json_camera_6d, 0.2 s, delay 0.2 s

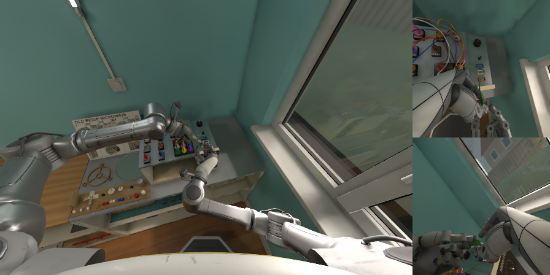R -20 42 642, -34 -54 77, 91 -40 12, 11, tips 15 31 134, 16 70 136, 6 48 77, -11 43 71. L -35 19 653, 79 59 15, 14 6 -99, 0, tips 17 -39 133, 18 -60 135, 7 -49 68, -12 -46 60. Base. Head 0 49. Camera 1636, 0 -66 -75
{"right": {"position": [-0.020, 0.042, 0.642], "rotation": [-0.241, -0.743, -0.624, 0.911, -0.396, 0.120], "gripper": 0.011, "thumb": [0.015, 0.031, 0.134], "index": [0.016, 0.070, 0.136], "middle": [0.006, 0.048, 0.077], "ring": [-0.011, 0.043, 0.071]}, "left": {"position": [-0.035, 0.019, 0.653], "rotation": [0.595, -0.803, 0.039, 0.145, 0.059, -0.988], "gripper": 0.000, "thumb": [0.017, -0.039, 0.133], "index": [0.018, -0.060, 0.135], "middle": [0.007, -0.049, 0.068], "ring": [-0.012, -0.046, 0.060]}, "base": [0.000, 0.000, 0.000], "head": [0.001, 0.850]}

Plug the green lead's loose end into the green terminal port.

{"right": {"position": [-0.006, 0.054, 0.630], "rotation": [-0.238, -0.789, -0.566, 0.902, -0.396, 0.172], "gripper": 0.011, "thumb": [0.015, 0.031, 0.134], "index": [0.016, 0.070, 0.136], "middle": [0.007, 0.048, 0.079], "ring": [-0.011, 0.044, 0.071]}, "left": {"position": [-0.051, 0.019, 0.646], "rotation": [0.641, -0.767, -0.037, 0.132, 0.157, -0.979], "gripper": 0.000, "thumb": [0.021, -0.067, 0.121], "index": [0.022, -0.033, 0.121], "middle": [0.007, -0.049, 0.068], "ring": [-0.012, -0.046, 0.060]}, "base": [0.000, 0.000, 0.000], "head": [-0.001, 0.850]}
